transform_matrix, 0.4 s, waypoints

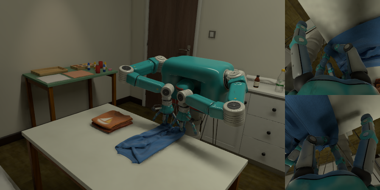R 273 -30 31, -5 -1 -100, -94 -32 6, 0, tips 0 -18 122, 80 0 119, 0 -6 121, -82 0 120. L 283 99 31, -5 -1 -100, 95 32 -5, 1, tips 0 8 121, 76 0 122, 0 -7 121, -80 0 121. Base. Camera 1328 719 655, -70 -63 -33, -68 73 3
right matrix: 0.324 -0.944 -0.054 0.273 -0.946 -0.324 -0.014 -0.030 -0.004 0.056 -0.998 0.031; gripper: 0.000; thumb: 0.000 -0.018 0.122; index: 0.080 0.000 0.119; middle: 0.000 -0.006 0.121; ring: -0.082 0.000 0.120
left matrix: -0.318 0.947 -0.054 0.283 0.948 0.318 -0.008 0.099 0.009 -0.054 -0.998 0.031; gripper: 0.001; thumb: 0.000 0.008 0.121; index: 0.076 0.000 0.122; middle: 0.000 -0.007 0.121; ring: -0.080 0.000 0.121
base: 0.000 0.000 0.000

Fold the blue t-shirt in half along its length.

right matrix: 0.316 -0.948 -0.031 0.268 -0.949 -0.316 -0.008 -0.031 -0.002 0.032 -0.999 0.053; thumb: 0.000 -0.004 0.114; index: 0.075 0.000 0.121; middle: 0.000 -0.026 0.105; ring: -0.079 0.000 0.120
left matrix: -0.313 0.949 -0.032 0.278 0.950 0.313 -0.004 0.098 0.006 -0.031 -0.999 0.053; gripper: 0.000; thumb: 0.000 0.004 0.119; index: 0.075 0.000 0.122; middle: 0.000 0.001 0.117; ring: -0.084 0.000 0.118
